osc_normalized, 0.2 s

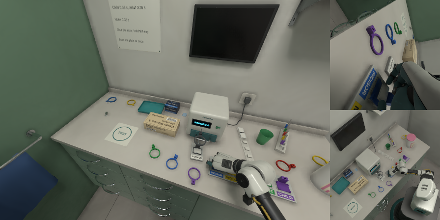R 404 -281 29, 48 -20 -86, 38 93 0, 21, tips 17 21 107, 17 71 108, 7 44 67, -10 41 60, -21 41 54. Base. Camera 75 -7 669, 77 -2 -64, -3 -100 0

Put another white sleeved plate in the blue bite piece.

[0.003, 0.000, 0.000, 0.000, 0.000, 0.000, 0.87, 0.000, 0.000, 0.000, 0.000, 0.000, 0.000, 0.000, 0.000, 0.000, 0.000, 0.000, 0.000, 0.000, 0.000, 0.000, 0.000, 0.000, 0.000]
